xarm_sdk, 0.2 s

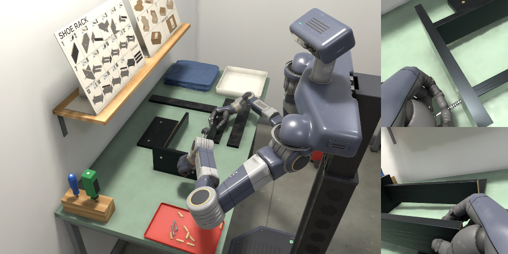R 422 -297 58, 12 83 -54, 97 1 22, 9, tips 19 36 124, 21 60 126, 5 58 125, -13 55 121, -27 56 108. L 425 57 81, -26 -28 -92, -96 5 26, 0, tips 19 -37 107, 19 -53 108, 7 -45 63, -10 -43 56, -22 -42 51. Base. Camera 138 1001 1093, 24 -75 -62, -95 -31 0
right.set_servo_cartesian([422.4, -296.7, 57.9, 157.6, -54.0, 109.2])
right.set_gripper_position(76)
right.move_thumb(18.5, 35.5, 123.5)
right.move_index(20.9, 60.4, 125.7)
right.move_middle(5.5, 57.7, 125.5)
right.move_ring(-12.8, 54.8, 121.2)
right.move_little(-26.6, 55.6, 108.0)
left.set_servo_cartesian([424.8, 56.9, 81.2, 164.4, -16.5, -88.6])
left.set_gripper_position(0)
left.move_thumb(19.1, -36.9, 106.6)
left.move_index(19.0, -52.5, 107.8)
left.move_middle(6.6, -44.7, 62.9)
left.move_ring(-9.9, -43.2, 56.2)
left.move_little(-21.6, -41.8, 51.2)
base.move(0.0, 0.0, 0.0)

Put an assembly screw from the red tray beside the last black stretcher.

right.set_servo_cartesian([423.0, -295.6, 50.7, 159.0, -54.0, 107.7])
right.set_gripper_position(0)
right.move_thumb(23.4, 82.5, 92.9)
right.move_index(19.6, 31.7, 111.5)
right.move_middle(5.2, 42.4, 117.2)
right.move_ring(-11.9, 48.3, 118.3)
left.set_servo_cartesian([425.6, 56.3, 81.4, 164.3, -16.4, -88.6])
left.set_gripper_position(5)
left.move_thumb(21.7, -47.3, 101.5)
left.move_index(21.5, -42.4, 100.5)
left.move_middle(6.6, -44.7, 63.2)
left.move_ring(-10.1, -42.6, 55.9)
left.move_little(-21.9, -41.7, 51.6)
base.move(0.1, 0.0, 0.0)
